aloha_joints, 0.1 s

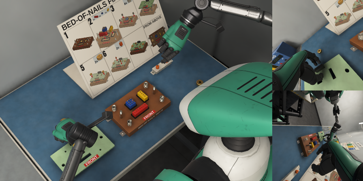R joints 102 79 -88 108 131 -68 -96, 464 -239 142, 41 19 -89, -35 94 4, 22, tips 15 21 124, 15 73 125, 6 43 74, -10 40 66, -21 39 59. L joints 89 64 -90 123 48 -65 63, 505 179 36, 5 0 -100, -99 9 -5, 33, tips 15 -23 124, 24 -70 125, 6 -71 125, -10 -40 66, -22 -39 59. Torso joints 237. Camera -102 498 1156, 42 -43 -80, -73 -68 -1
[1.557, 1.116, -1.564, 2.147, 0.837, -1.129, 1.102, 0.34, 0.015, -0.023, 0.124, 0.024, -0.070, 0.125, 0.006, -0.071, 0.125, -0.010, -0.040, 0.066, -0.022, -0.039, 0.059, 1.786, 1.375, -1.537, 1.877, 2.286, -1.186, -1.674, 0.23, 0.015, 0.021, 0.124, 0.015, 0.073, 0.125, 0.006, 0.043, 0.074, -0.010, 0.040, 0.066, -0.021, 0.039, 0.059, 0.237]

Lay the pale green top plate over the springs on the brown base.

[1.557, 1.115, -1.565, 2.147, 0.835, -1.128, 1.103, 0.30, 0.015, -0.026, 0.124, 0.024, -0.067, 0.125, 0.006, -0.069, 0.125, -0.010, -0.041, 0.066, -0.021, -0.039, 0.059, 1.786, 1.375, -1.537, 1.876, 2.286, -1.186, -1.675, 0.23, 0.015, 0.021, 0.124, 0.015, 0.072, 0.125, 0.006, 0.043, 0.074, -0.010, 0.041, 0.065, -0.021, 0.039, 0.059, 0.237]
